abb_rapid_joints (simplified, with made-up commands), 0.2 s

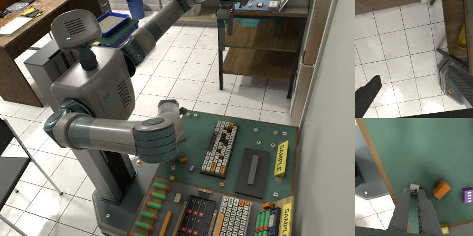R joints 110 11 -117 134 -86 64 51, 357 -42 19, -5 -9 -99, 91 -42 0, 14. L joints 124 78 -95 109 107 -114 35, 443 506 268, 0 0 -100, 0 -100 0, 128. Torso joints 602. Base. Camera 768 -665 972, -35 62 -70, 92 38 -13
T_ROB_R: MoveAbsJ [109.7,10.7,-117.3,133.8,-86.2,63.6,51.1], v10, fine, tool0;
T_ROB_R: g_MoveTo 14.4;
T_ROB_L: MoveAbsJ [123.9,77.8,-94.8,109.4,106.9,-114.1,34.9], v10, fine, tool0;
T_ROB_L: g_MoveTo 128.0;
Set_torso [602.1];
Set_base [0.0,0.0,0.0];

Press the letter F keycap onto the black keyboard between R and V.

T_ROB_R: MoveAbsJ [109.7,10.8,-117.2,133.9,-86.1,63.6,51.1], v10, fine, tool0;
T_ROB_R: g_MoveTo 11.0;
